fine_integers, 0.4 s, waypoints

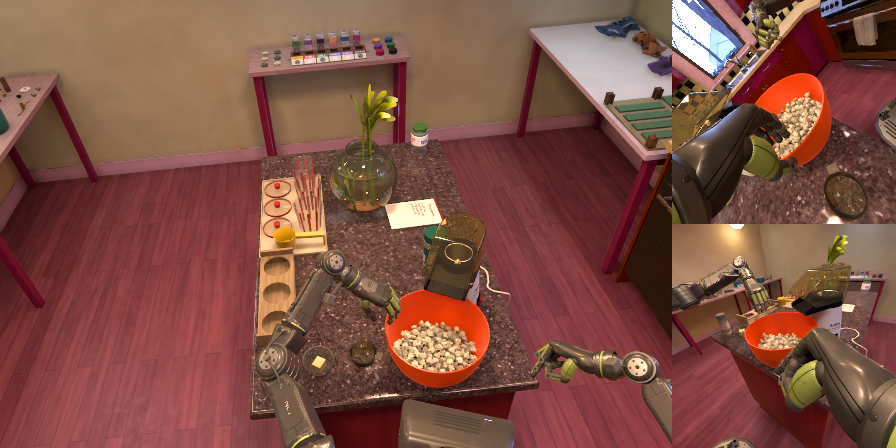R 429 -184 1144, -32 66 -68, 79 58 19, 0, tips 21 44 80, 18 47 124, 6 44 75, -10 40 66, -23 39 60. L 549 208 1103, 0 -18 -98, 4 98 -18, 31, tips 15 -24 124, 21 -70 126, 4 -70 125, -12 -71 122, -28 -73 109. Base. Camera -341 28 2267, 71 23 -66, 24 -97 -7
42881,-18373,114386,-10023,-22116,-6724,0,2082,4403,8043,1777,4717,12437,581,4352,7452,-1038,4043,6576,-2256,3908,6007,54912,20778,110345,614,31270,-2773,3095,1450,-2402,12428,2067,-6981,12554,411,-7014,12545,-1246,-7101,12168,-2791,-7279,10940,0,0,0

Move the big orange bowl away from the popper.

42887,-18361,114386,-10026,-22117,-6720,0,2086,4373,8000,1747,4835,12439,579,4339,7470,-1040,4043,6568,-2216,3862,6074,54549,19265,102086,750,31287,-2765,3124,1462,-2371,12433,2064,-7001,12558,415,-7011,12575,-1250,-7109,12172,-2782,-7263,10939,1,1,-1
